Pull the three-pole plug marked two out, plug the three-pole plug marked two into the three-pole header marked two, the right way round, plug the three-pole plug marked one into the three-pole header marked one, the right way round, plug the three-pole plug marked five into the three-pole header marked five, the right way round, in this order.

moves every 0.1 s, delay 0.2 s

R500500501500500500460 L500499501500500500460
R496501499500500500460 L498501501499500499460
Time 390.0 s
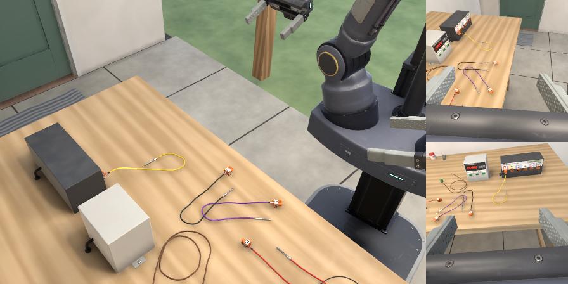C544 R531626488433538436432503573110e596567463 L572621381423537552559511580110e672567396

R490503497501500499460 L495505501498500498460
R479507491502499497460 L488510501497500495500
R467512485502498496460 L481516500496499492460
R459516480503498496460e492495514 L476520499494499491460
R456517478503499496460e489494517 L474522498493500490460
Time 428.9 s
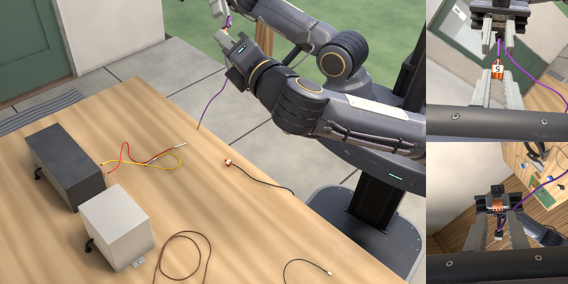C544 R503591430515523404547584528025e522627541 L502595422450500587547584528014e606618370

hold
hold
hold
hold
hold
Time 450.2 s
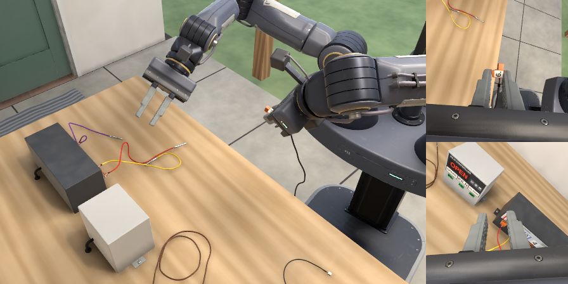C544 R462643417451552430418445517025e516625531 L527623399466572560567474570013e623588380

R539473484507485511500 L507476472510498501500
R537474485507486512500 L506488483506498500500
R538474486506486512500 L505496493503499500500
R539473486506485512500
R538474487506485512500
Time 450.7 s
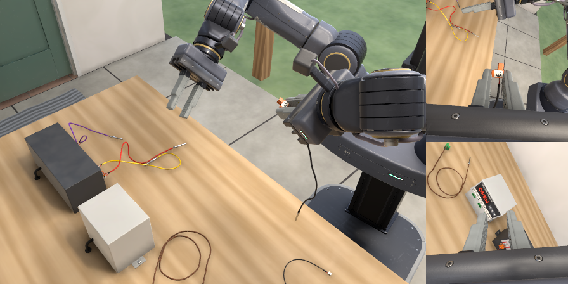C544 R481630408459552425431429488025e517617528 L529607384463560571566463565013e618596375

R537475487506485512500
R537475488506486512500
R536476489506486512500
R537475490506485513500
R536476492505486513500
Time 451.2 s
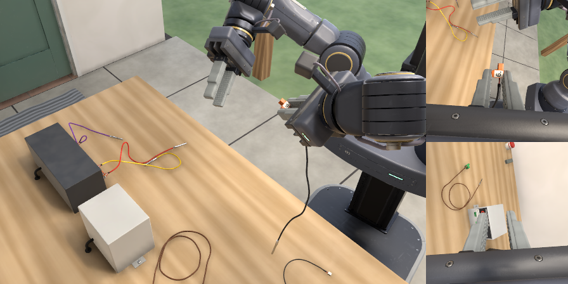C544 R500617402467553421454419465025e518609523 L529607384463560572566462565013e618596375

R536477493505486514500
R535478495505487514500
R533479496505487514500
R530483495505488513500
R526487492504489512500
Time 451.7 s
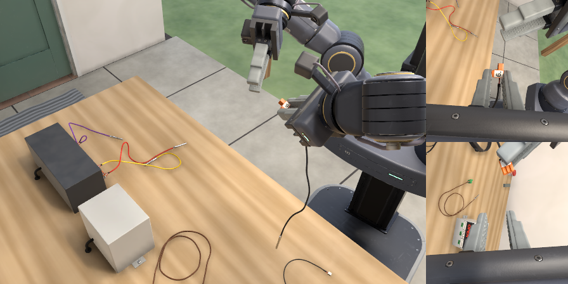C544 R518605397475554419485416448025e519602516 L529608384463560571566462565013e618596375

R517495489502492508500
R508502487501496505500
R502504491 L501499500
hold
hold
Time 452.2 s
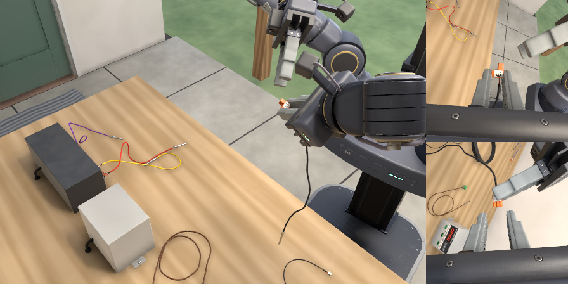C544 R528601392478554419509418443025e520598510 L529608384463560571566462565013e618596375

hold
hold
hold
L502500501
hold
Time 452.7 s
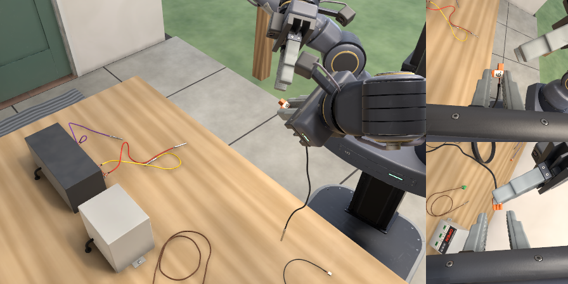C544 R528601391478554419509419443025e520597509 L529607384463560571566462565013e618596375

L502499501
hold
hold
hold
hold
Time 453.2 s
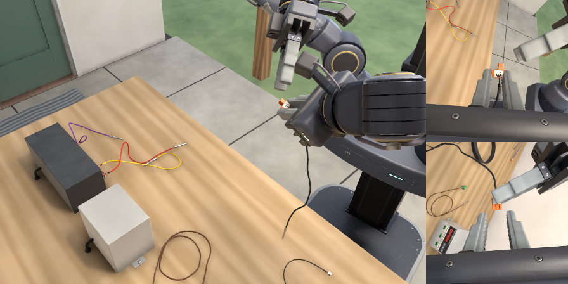C544 R528601391478554419509418443025e520597509 L529608384463560571566462565013e618596375

R501501498
R500504494
R499506490
R498507488
R498506489500499499500
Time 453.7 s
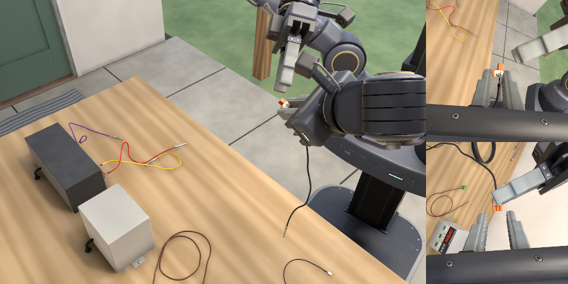C544 R528602390478554419509419443025e520597508 L529607384463560571566462565013e618596375

R499505492
R500502496
hold
R502499500
R502499500500500500475
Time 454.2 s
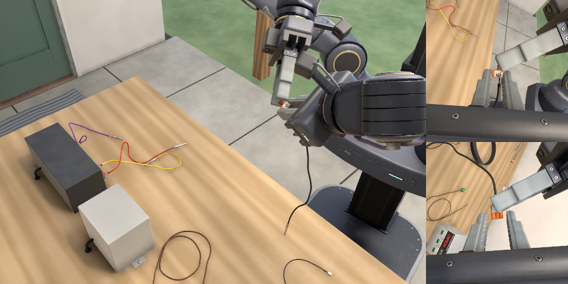C544 R526605385479555419509419443025e519598505 L529608384463560571566462565013e618596375

hold
hold
hold
hold
hold
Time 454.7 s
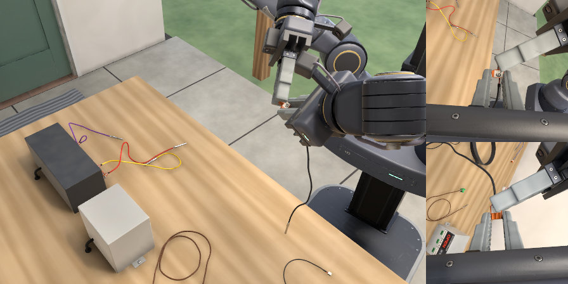C544 R526605385479555419509419443015e519598504 L529607384463560571566462565013e618596375

hold
L502499500500500500516
hold
hold
hold
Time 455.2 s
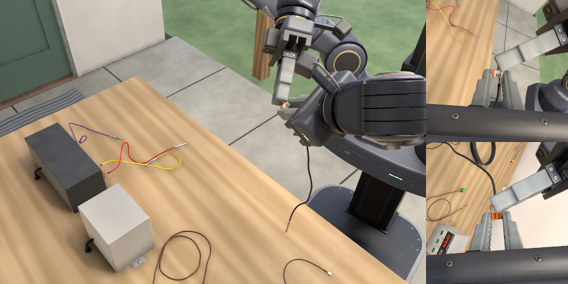C544 R526605385479555419509419443015e519598504 L529607384463560571566462565013e618596375

hold
L502500501
L502499500
L505495495
R501500501500501500500 L508490490
